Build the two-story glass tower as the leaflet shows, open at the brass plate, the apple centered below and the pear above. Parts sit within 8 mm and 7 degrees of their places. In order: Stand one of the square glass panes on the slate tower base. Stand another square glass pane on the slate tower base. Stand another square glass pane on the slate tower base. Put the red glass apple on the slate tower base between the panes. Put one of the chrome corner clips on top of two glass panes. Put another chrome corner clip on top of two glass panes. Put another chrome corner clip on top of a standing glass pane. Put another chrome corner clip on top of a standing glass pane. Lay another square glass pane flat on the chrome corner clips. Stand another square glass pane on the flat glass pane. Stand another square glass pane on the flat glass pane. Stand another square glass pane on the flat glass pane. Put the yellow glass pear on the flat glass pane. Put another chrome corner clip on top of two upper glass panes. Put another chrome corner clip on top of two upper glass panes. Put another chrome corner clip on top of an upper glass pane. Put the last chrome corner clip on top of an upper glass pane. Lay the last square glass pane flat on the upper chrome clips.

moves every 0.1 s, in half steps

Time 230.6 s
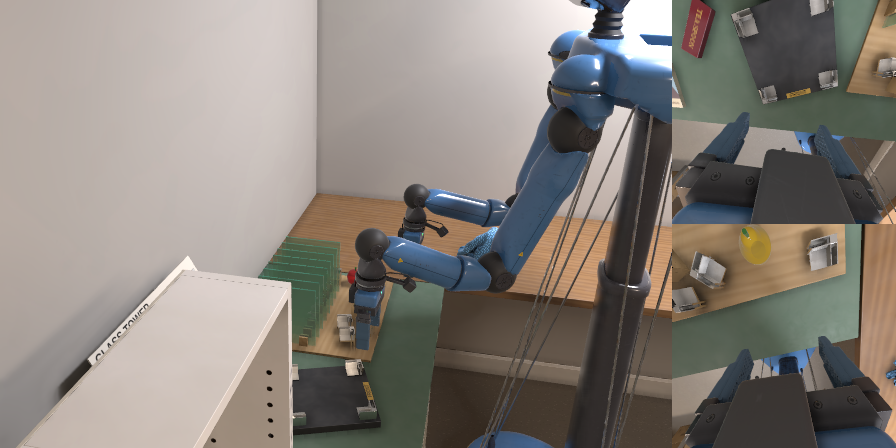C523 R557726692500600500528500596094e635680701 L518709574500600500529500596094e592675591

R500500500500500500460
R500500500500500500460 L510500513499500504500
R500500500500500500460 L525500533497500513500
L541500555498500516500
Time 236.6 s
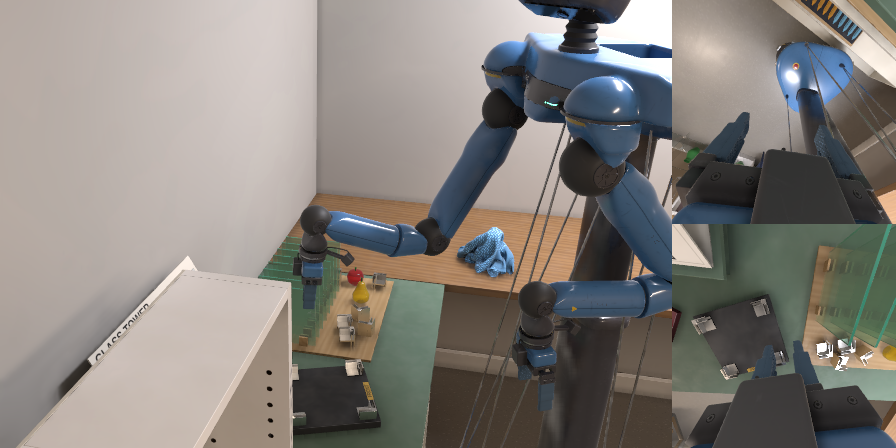C523 R480709612491600504495496600027e560672632 L606720538512599502487500599094e678657548

R429464564502524517500
R436474572502528514500
R443486580500530510500
R459504582495524496500
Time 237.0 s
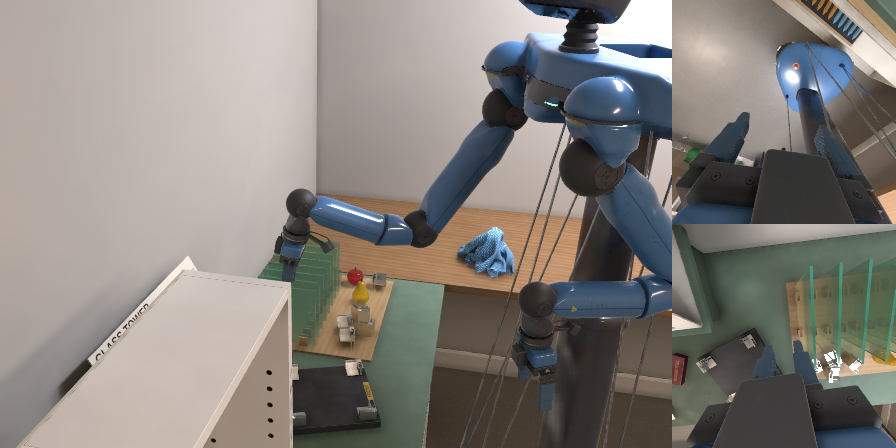C523 R466705629485599506516496599027e553668637 L606720538512599502487500599094e678657548

R475520580492516484500
R491524567490508480500
R500520546490502480500
R503510522494500488500
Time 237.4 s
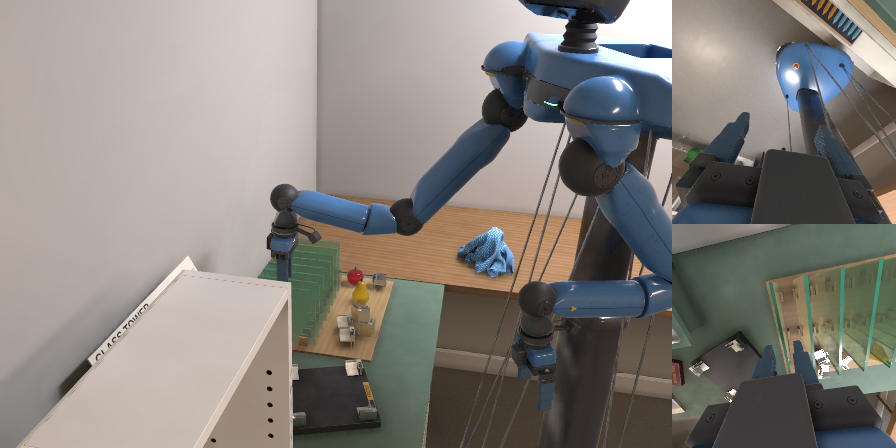C523 R464709642500600500521500598027e544663644 L606720538512599502487500599094e678657548

hold
R501498498
hold
hold
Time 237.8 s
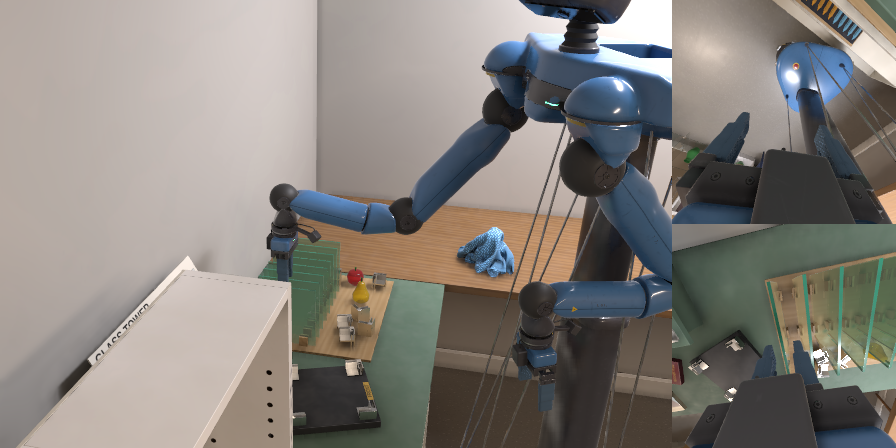C523 R465709642500600500521500598027e544663644 L606720538512599502487500599094e678657548

hold
R497500500
hold
R498500499
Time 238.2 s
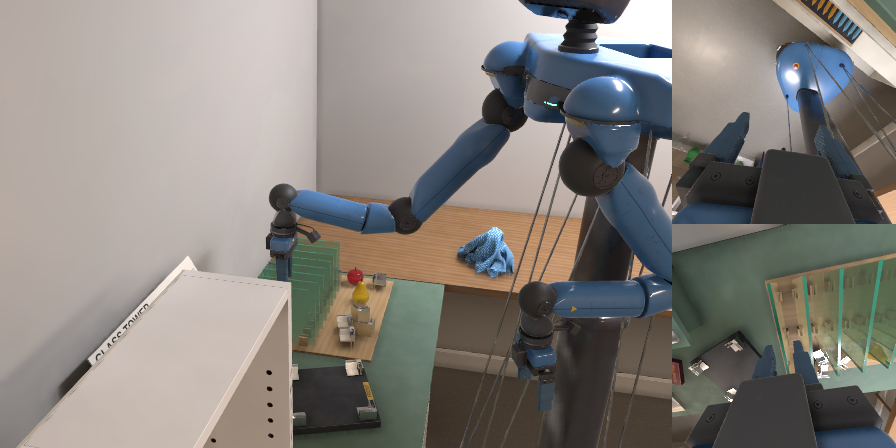C523 R464710642500600500521500598027e544662644 L606720538512599502487500599094e678657548

hold
hold
hold
R500518500
R500538497501502498500
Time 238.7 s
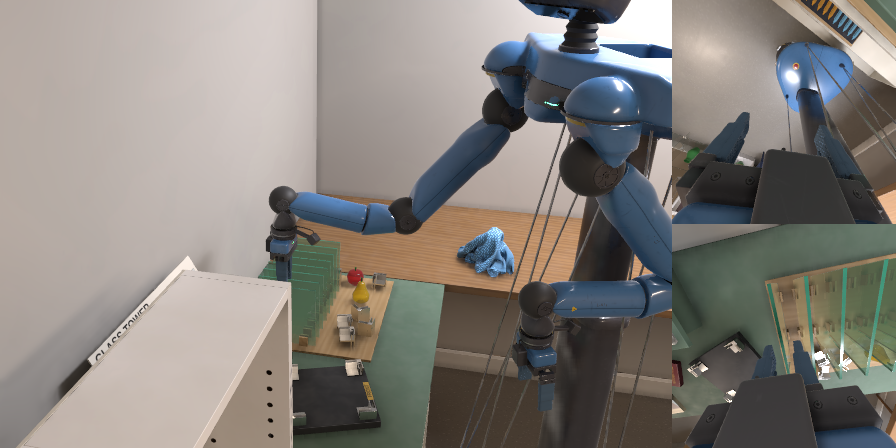C523 R464712642500600500522500598027e544662644 L606720538512599502487500599094e678657548

R501546496
R500542497
R500542500
R500542500
